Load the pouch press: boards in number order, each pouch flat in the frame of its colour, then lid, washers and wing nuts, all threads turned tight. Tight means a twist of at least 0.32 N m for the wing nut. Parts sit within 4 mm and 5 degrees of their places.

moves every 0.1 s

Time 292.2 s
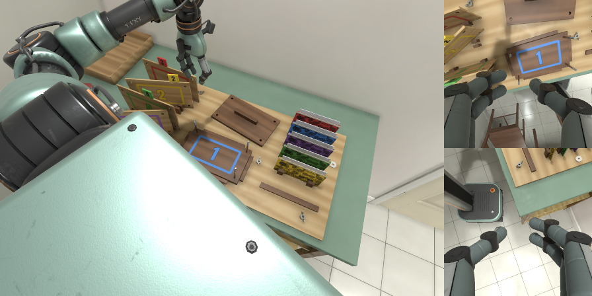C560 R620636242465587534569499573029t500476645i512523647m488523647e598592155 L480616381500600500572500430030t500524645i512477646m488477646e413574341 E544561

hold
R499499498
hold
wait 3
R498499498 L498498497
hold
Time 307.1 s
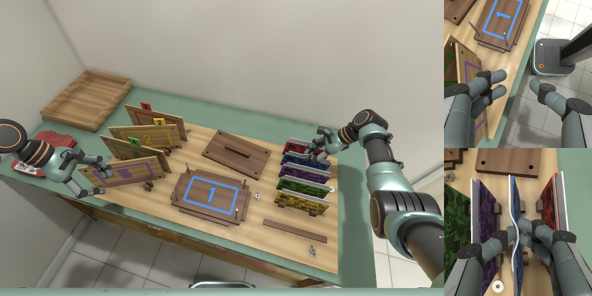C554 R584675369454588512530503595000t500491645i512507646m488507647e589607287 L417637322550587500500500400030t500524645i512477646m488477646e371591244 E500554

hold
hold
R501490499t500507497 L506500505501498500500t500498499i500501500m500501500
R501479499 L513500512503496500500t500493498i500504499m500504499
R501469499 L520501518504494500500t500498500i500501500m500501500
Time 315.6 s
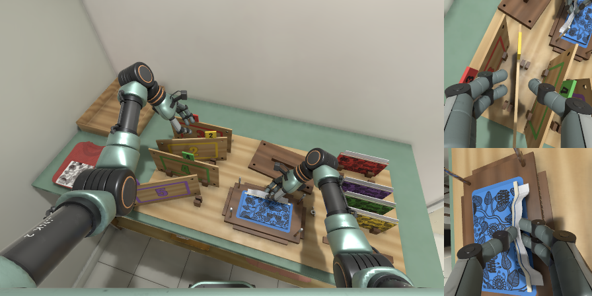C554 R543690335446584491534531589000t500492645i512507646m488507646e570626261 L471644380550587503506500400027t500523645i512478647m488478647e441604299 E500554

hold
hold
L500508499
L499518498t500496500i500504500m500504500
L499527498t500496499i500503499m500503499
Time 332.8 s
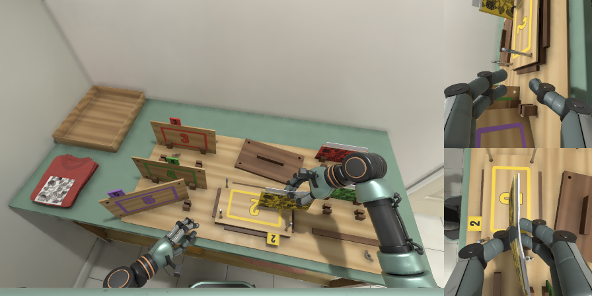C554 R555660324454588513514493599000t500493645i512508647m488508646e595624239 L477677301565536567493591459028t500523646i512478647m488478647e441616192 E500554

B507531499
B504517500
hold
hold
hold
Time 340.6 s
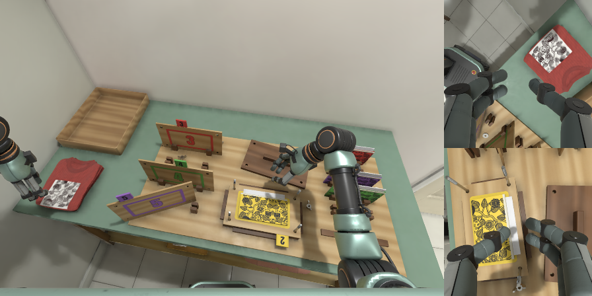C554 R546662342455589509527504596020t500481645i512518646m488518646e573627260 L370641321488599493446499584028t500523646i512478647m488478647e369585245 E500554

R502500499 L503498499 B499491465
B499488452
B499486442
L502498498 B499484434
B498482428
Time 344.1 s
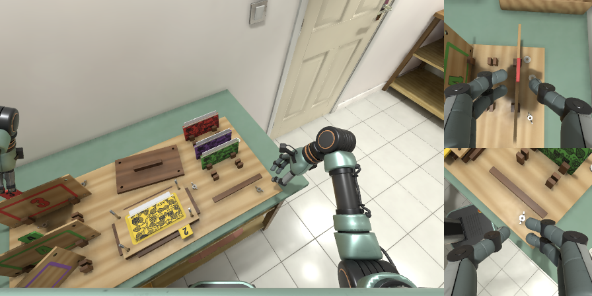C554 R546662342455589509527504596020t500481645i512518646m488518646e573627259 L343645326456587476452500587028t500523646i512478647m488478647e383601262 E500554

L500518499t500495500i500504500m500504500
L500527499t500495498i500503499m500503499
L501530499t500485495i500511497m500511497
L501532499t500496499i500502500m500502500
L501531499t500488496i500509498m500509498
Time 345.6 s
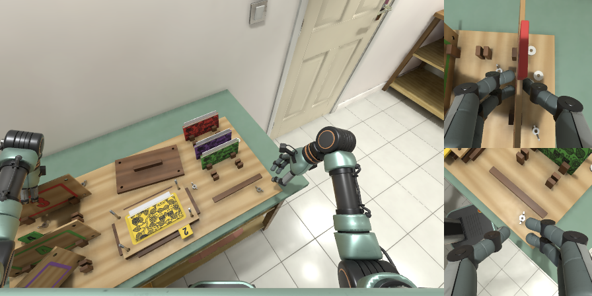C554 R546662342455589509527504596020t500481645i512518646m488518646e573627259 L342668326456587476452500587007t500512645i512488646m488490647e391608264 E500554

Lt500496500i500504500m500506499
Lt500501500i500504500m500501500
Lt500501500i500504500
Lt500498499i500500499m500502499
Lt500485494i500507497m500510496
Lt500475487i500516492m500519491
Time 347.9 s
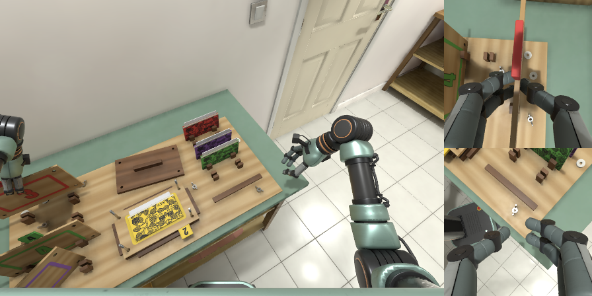C554 R555655346455589508528505596020t500481645i512518646m488518646e581624263 L342650326460589478451499587000t500508645i512492646m488492646e385603262 E500554

R518487506 L504446498508496483500
R509492502500501499500 L518454498509495479500
L534462498510494477500
R500499499500500500500 L545472498508492477500
R501500499 L549477499507491477500
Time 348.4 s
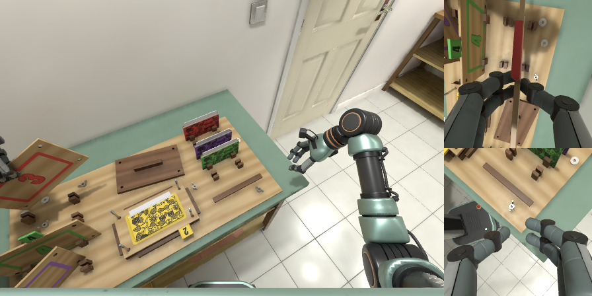C554 R559653347456589508529505596020t500481645i512518646m488518646e585622266 L358631327498600491442506581000t500508645i512492646m488492646e370585254 E500554

L552482500506491477500
L553486500504490476500
L554490500503489475500
L552494499502488475500
L554497499501488475500
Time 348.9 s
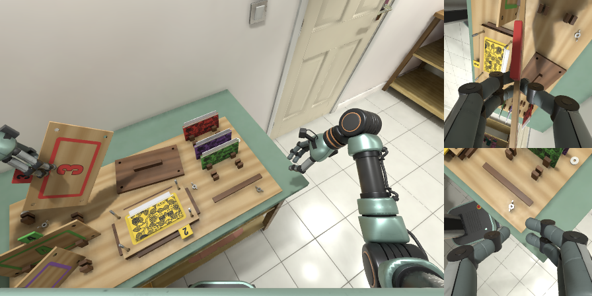C554 R559653347456589508529505596020t500481645i512518646m488518646e585621266 L385626327539592500435528571000t500508644i512492646m488492646e364574248 E500554

L554500500500488475500
L555504500499487474500
L553508500497487474500
L553512500496487474500
L552515501495487474500
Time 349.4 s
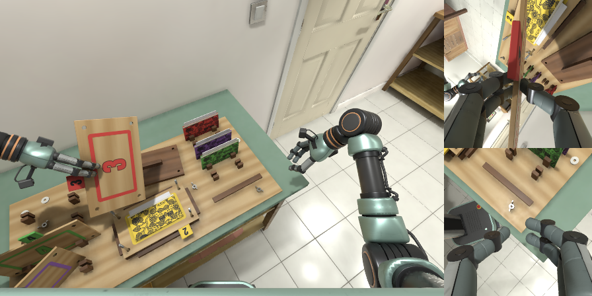C554 R559653347456589508529505596020t500481645i512518646m488518646e585621266 L414629328574566509441559554000t500508644i512492646m488492646e367582244 E500554

L550519500493487474500
L550522499492488474500
L547524499491489476500
L542525499491490477500t500473483i500524486m500526485
L533521499493492482500
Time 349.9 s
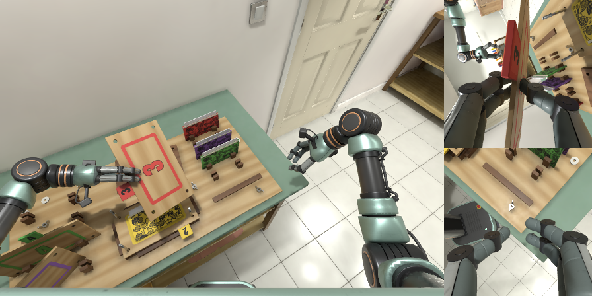C554 R559653347456589508529505596020t500481645i512518646m488518646e585621266 L439641328594530518465588532000t500508644i512492646m488492646e385608239 E500554

L523515499495495487500
L512508499497497493500
hold
hold
hold
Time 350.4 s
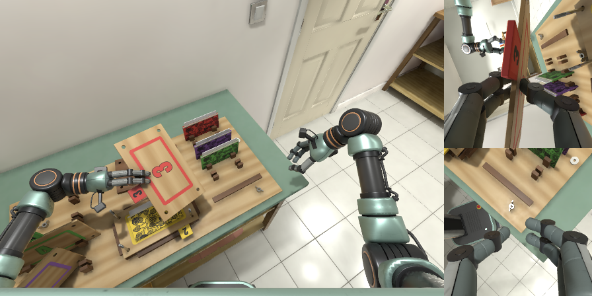C554 R559653347456589508529505596020t500481645i512518646m488518646e585621266 L443644329595523521472592528000t500508644i512492646m488492646e392614238 E500554

hold
hold
L500499499
hold
hold
Lt500474484
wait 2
B500499502
B500497508
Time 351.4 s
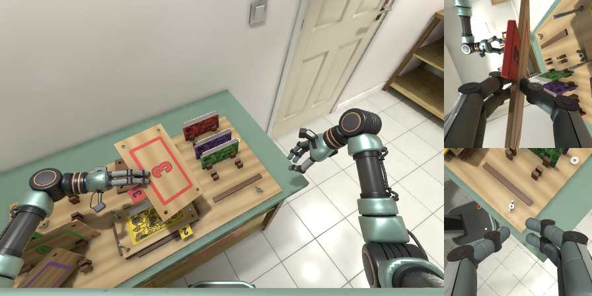C554 R559653347456589508529505596020t500481645i512518646m488518646e585621266 L443644329595523521471592528000t500508644i512492646m488492646e392614238 E500554

B500492517
B500488527
B500484536
B500480544
B500476552
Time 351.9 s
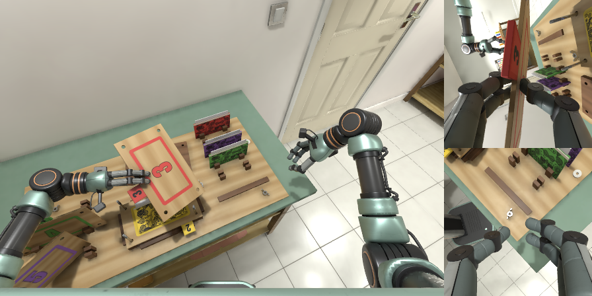C554 R559653347456589508529505596020t500481645i512518646m488518646e585621266 L443644329595523521472592528000t500508644i512492646m488492646e392614238 E500554

B501473559
B501470566
B501468572
B501466576
B502464580
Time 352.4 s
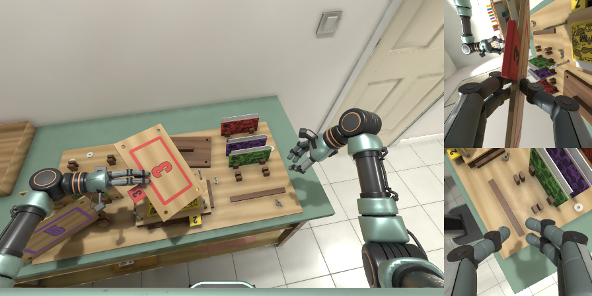C554 R559653347456589508528505596020t500481645i512518646m488518646e585621266 L443644329595523521471592528000t500508644i512492646m488492646e392614239 E500554

B502463583
B502463583
B502463583
B502462585
Lt500474485i500525485 B502464582
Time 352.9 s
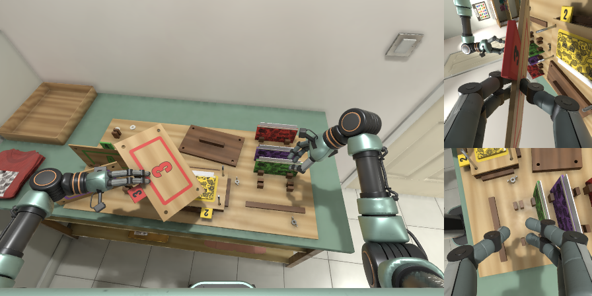C554 R559653347456589508528505596020t500481645i512518646m488518646e585621266 L443644329595523521471592528000t500508644i512492646m488492646e392614239 E500554

B502465579
B501465577
B501468571
B501471564
B501473560
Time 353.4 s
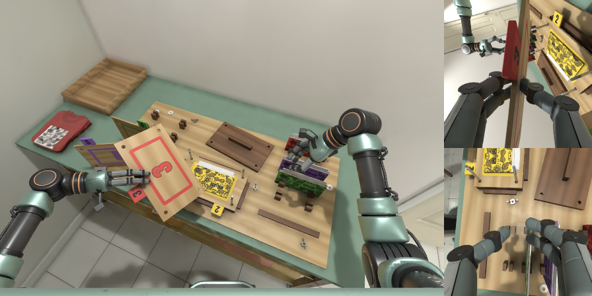C554 R558653347456589508528505596020t500481645i512518646m488518646e584621266 L443644329595523521471592528000t500508644i512492646m488492646e391614239 E500554

B500476553
B500481543
B500485535
B500489526
B500492517
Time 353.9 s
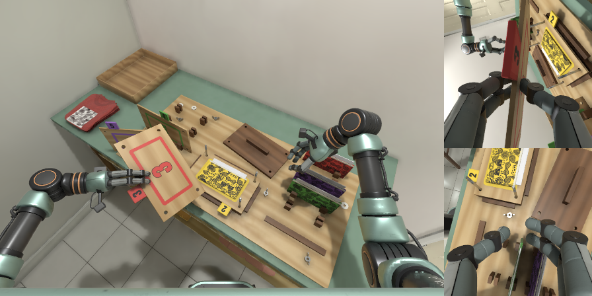C554 R558653347456589508528506596020t500481645i512518646m488518646e584621266 L443644329595523521471592528000t500508644i512492646m488492646e391614238 E500554

B500496509
hold
hold
hold
R511501503501501499500 L511505502499498497500
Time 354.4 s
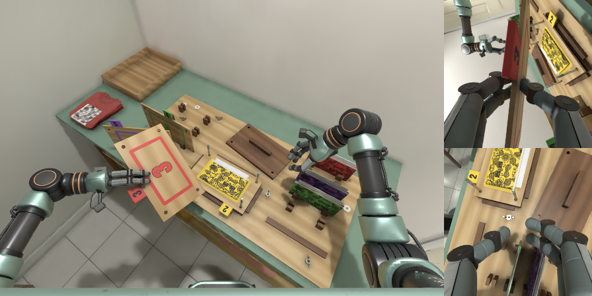C554 R559653347456589508529505596020t500481645i512518646m488518646e585621266 L443644329595523521471592528000t500508644i512492646m488492646e392614238 E500554

R524505508502502498500 L524511505497497494500
R538508513502503498500 L537518509495495491500
R546510517502503498500 L545522511494493489500
R550511519502505498500 L549524512494493488500
R551511519502506499500 L549525512493493488500
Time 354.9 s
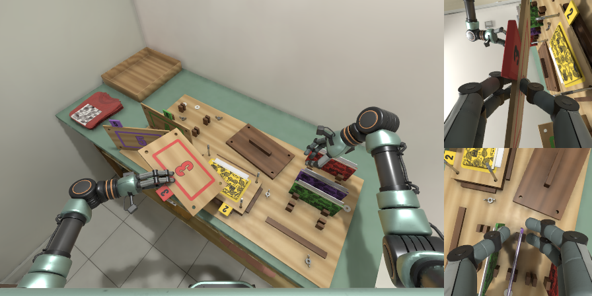C554 R578657355460591513534502594020t500481645i512518646m488518646e594616269 L461654334595509529485598517000t500508644i512492646m488492646e412625241 E500554

R550510518502508499500 L547525512493493488500
R549510518502509500500 L547525512493492488500
R547510517501510502500 L546524512494493488500
R544509516500511503500 L543522511494493489500
R535507513500510503500 L535518508495495491500
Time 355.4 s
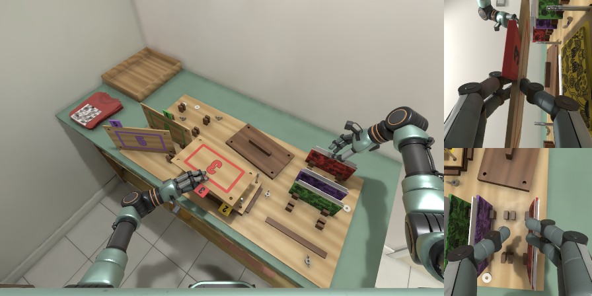C554 R603663365460589521549502587020t500481645i512518646m488518646e601606277 L486667341591493541506600504000t500508644i512492646m488492646e435630249 E500554

R524504509500508503500 L524512505497496494500
R512501504500505501500 L511506502498498497500t500475486i500526485
hold
hold
L499498498
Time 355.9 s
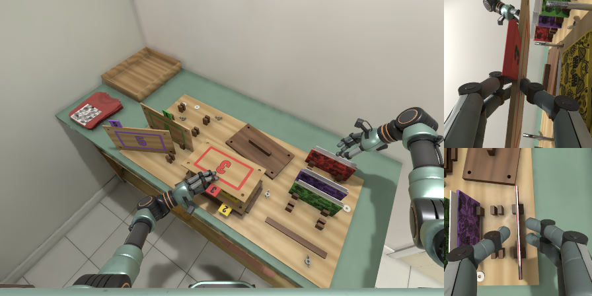C554 R610665368459588524555503583020t500481645i512518646m488518646e602603281 L492671343589489544512599500000t500509645i512492646m488493646e440629253 E500554

hold
hold
R499499499
R498499499
hold
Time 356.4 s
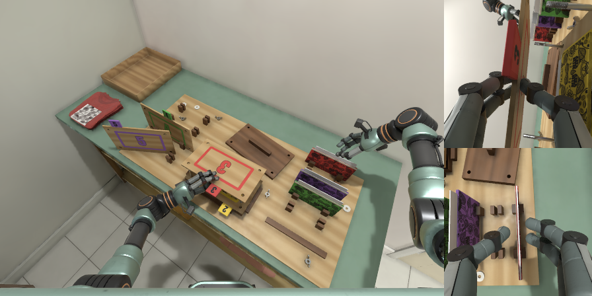C554 R610665368460588524555503583020t500481645i512518646m488518646e602603281 L493671343589490544511599500000t500509645i512492646m488493646e440629253 E500554

hold
hold
L498503499502500501500
L497508499503500502500
L498510499502500502500
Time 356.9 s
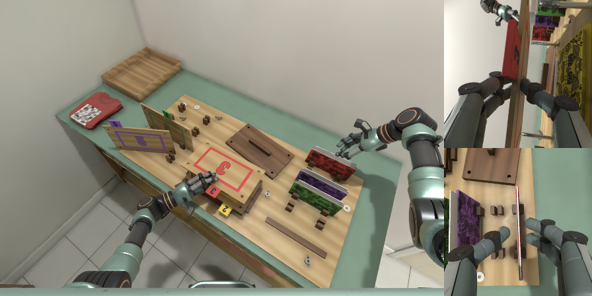C554 R610665368460588524555503583020t500481645i512518646m488518646e602603281 L492673343589490544509600503000t500509645i512492646m488493646e440629254 E500554

L499508499500500502500
L499504499
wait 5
L498499499
hold
hold
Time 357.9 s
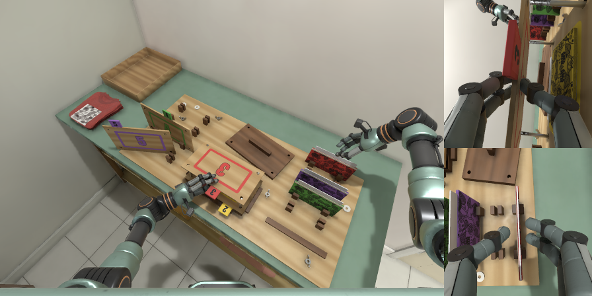C554 R610665368460588524555503583020t500481645i512518646m488518646e602603281 L492675343590492544508600502000t500509645i512492646m488493646e439629256 E500554

L499499498
hold
R499501498 L499503498499500500500
R498507498499501501500 L499509498496500502500
R498513498498501501500t500501500m500499500 L500513498494500504500t500475486i500526484m500526484
R498515499499500501500t500505498i500498499m500497499 L500515498494500505500
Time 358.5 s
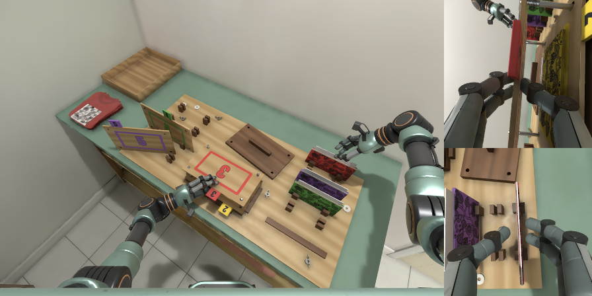C554 R610669368459588522556505583019t500481645i512518646m488518646e601602283 L492680343590498544504600496000t500509645i512492646m488493646e439629256 E500554

R498515499t500501500i500501500m500499500 L500514498492500507500
R499513499500500500500t500503499i500498500m500498499 L499510498489501510500
R499508498t500501501i500499501m500498501 L499506498486501512500
R499503498t500503501i500497501m500496501 L499504498485500513500
Rt500503501i500496501 L499503498486500512500t500473485i500524486
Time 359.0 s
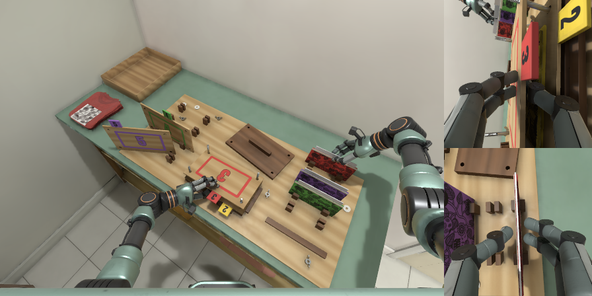C554 R610675368458588522556506583012t500485645i512516647m488514647e599601286 L493685342588525541485596475000t500510646i512494645m488493646e440630250 E500554

Rt500504500i500495500m500495500 L498503498488500510500
Rt500505500i500494500m500494500 L498503498491500507500t500472483i500521487
Rt500505500i500494500m500494500
R498498498t500505500i500494500m500494500
Rt500505500i500494500
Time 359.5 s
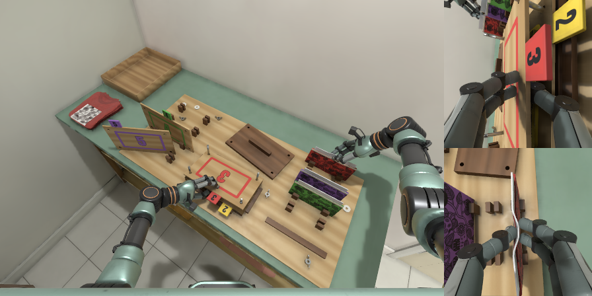C554 R609675368458588522556506583000t500491646i512509647m488508648e599601286 L492687343585536538477591466000t500511646i512495644m488493646e441630249 E500554

Rt500503498i500498498m500497498
Rt500506497i500496497m500495497
Rt500509495i500494496m500493496
Rt500508496
Rt500508496m500493497 Lt500471482i500520489m500525486
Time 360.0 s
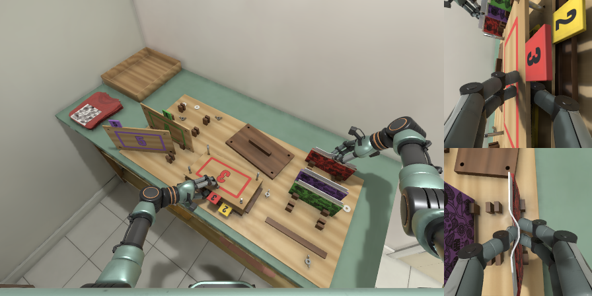C554 R609675368458588522556506583000t500492645i512508646m488507647e599601286 L492687343585536538477591466000t500511646i512495644m488493646e441630249 E500554

hold
hold
R498497498
hold
R498497497
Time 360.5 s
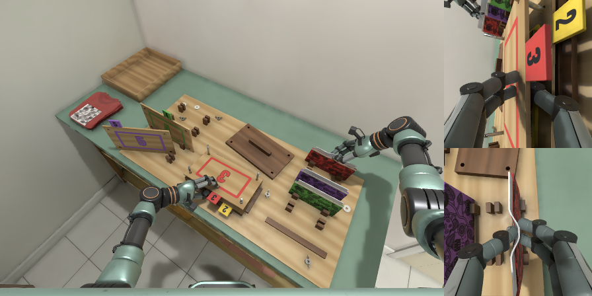C554 R609675367458588522556505583000t500492645i512508646m488507647e599601285 L492687343585536538477591466000t500511646i512495645m488493646e441630249 E500554

hold
hold
R499488499 Lt500477487i500515492m500519490
R498477498 L498499497t500492496i500505497m500507497
R494467495500499499500 L498498497t500501500i500499500m500499500
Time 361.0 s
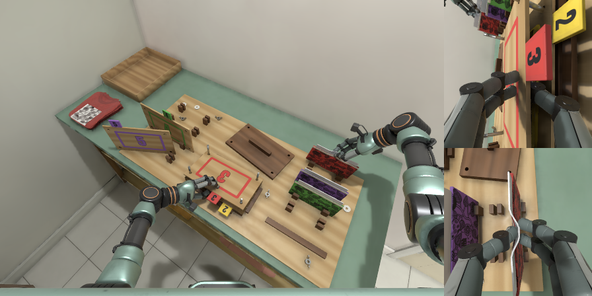C554 R609669367458588522556505583000t500492645i512508646m488507647e600602283 L492687342585536538477591466002t500512646i512494645m488492646e441630248 E500554

R488462491500498498500 Lt500502500i500498500m500498500
R479467486500496496500 L498498498t500502500i500497500m500497500
R471475481500494495500 L498497498t500503499i500496500m500496500
R473484483500494495500 L496497496t500503499i500494501m500495500
R480489487500495497500 L494499492i500495501
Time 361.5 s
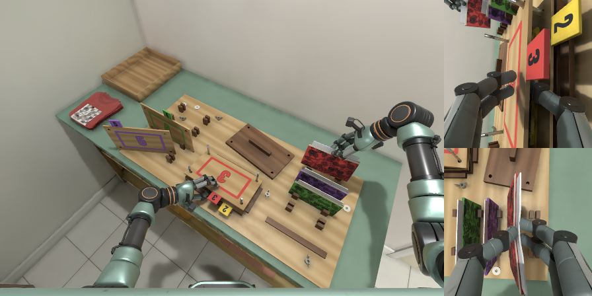C554 R598656360464591519549501587000t500492645i512508646m488507647e603608272 L492686342585536538477591465013t500518646i512489645m488487646e441630248 E500554

R489494493 L494500491t500500498i500496501
R496497497500499500500 L494500490500500501500i500497501
L494501491t500498499
L494502491
L493501490t500498500
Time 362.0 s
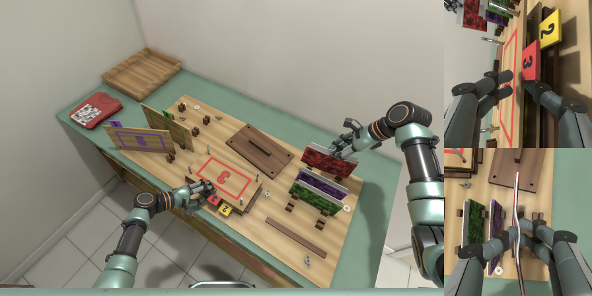C554 R597655359464591518548501588000t500492645i512508646m488507647e603609270 L489687337585537538476591465015t500517645i512486646m488486646e439630244 E500554

L492500489t500498500
L491499487
L490498484
L487494480
L485490477t500504500i500495500m500495500
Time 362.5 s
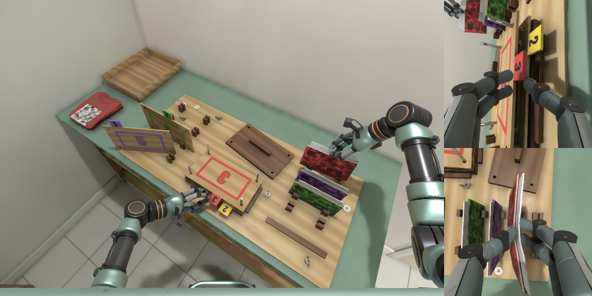C554 R597655359464591518548501588000t500492645i512508646m488507647e603609270 L483686329585537538476591465014t500516645i512485646m488485646e435630236 E500554

L488482481t500508500i500492500m500492500
L492475487t500507500
L496474494
L498478498
L499487500
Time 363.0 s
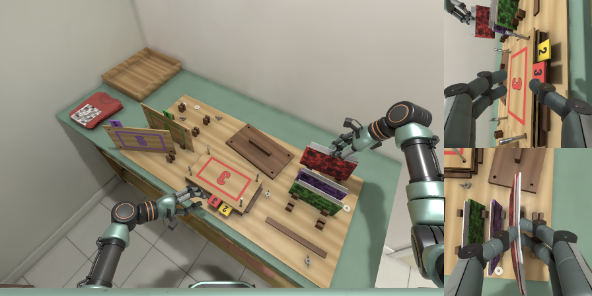C554 R597655360464591518548501588000t500492645i512508646m488507647e603609271 L480675325585537538476591465029t500523645i512478646m488478646e431629227 E500554

hold
L500499499
hold
hold
L499499499
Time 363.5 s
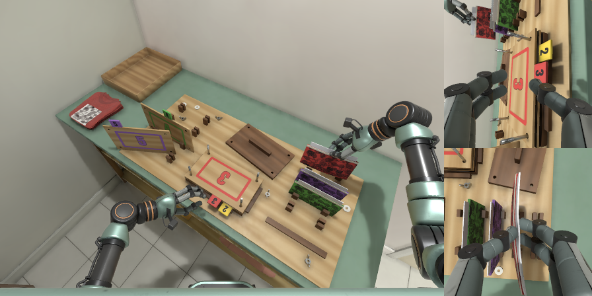C554 R597655359464591519548501588000t500492645i512508646m488507647e603609271 L481674325585537538476591465029t500523645i512478646m488478646e431629227 E500554

R500499499
R500500500
hold
hold
hold
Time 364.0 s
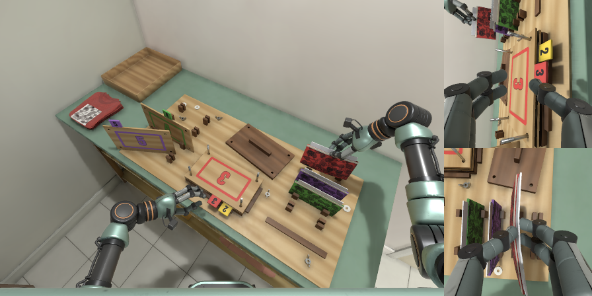C554 R597656360464591518548501588000t500492645i512508646m488507647e603609271 L480674325585537538476591465029t500523645i512478646m488478646e431629227 E500554

B501503500
B504512500
B509526500
B513540501
B516550501
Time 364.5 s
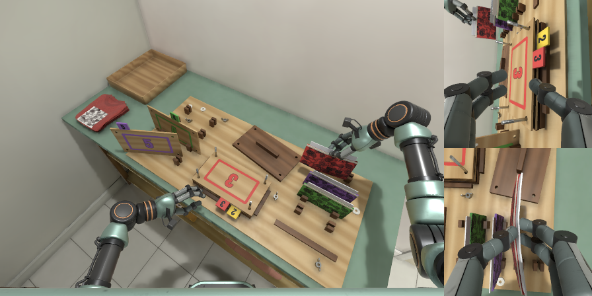C554 R595656360464591519548501588000t500492645i512508646m488507647e603609271 L479674326585537538476591465029t500523645i512478646m488478646e431629227 E500554

B519557501
B520560500
B520560500
B517555500
B515547500
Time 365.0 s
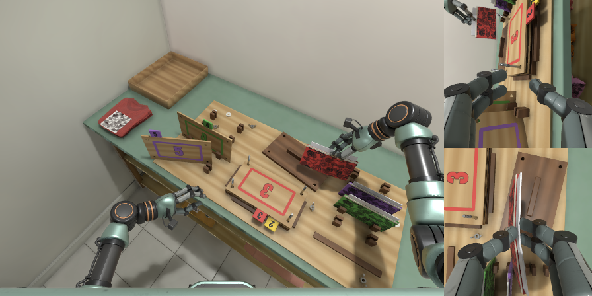C554 R597655359464592518548501588000t500492645i512508646m488507647e607609269 L481675325585537538477591465029t500523645i512478646m488478646e435629225 E500554

L503498498500500500500 B512538500
B508523500
B504511501
hold
hold
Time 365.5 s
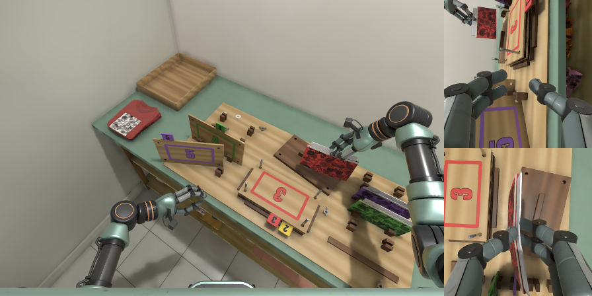C554 R597655359464592518548501588000t500492645i512508646m488507647e604609270 L481674325585536538477591465029t500523645i512478646m488478646e432629226 E500554

hold
hold
L496500500
hold
hold
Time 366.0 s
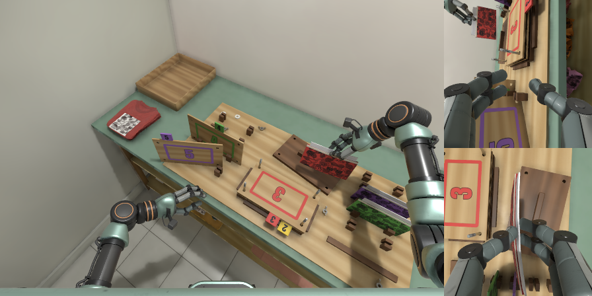C554 R597655360464592518548501588000t500492645i512508646m488507647e603609271 L481674325585536538477591465029t500523645i512478646m488478646e431629227 E500554

hold
hold
R492491493502501500500 L500499499
R482481488503501499500
R471474481504502498500
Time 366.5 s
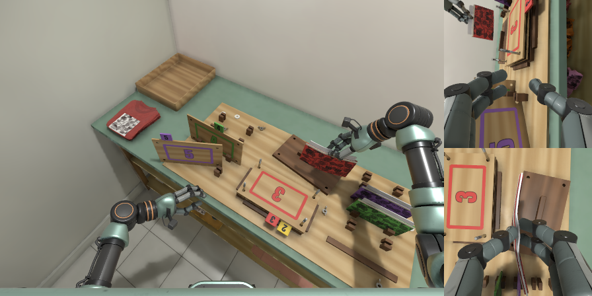C554 R592651357465591522549498587000t500492645i512508646m488507647e604610267 L480674325585537538477591465029t500523645i512478646m488478646e431629227 E500554

R464472475506503498500
R458475471507503498500
R456481469506502499500
R453490468506502499500
R452498469506503499500
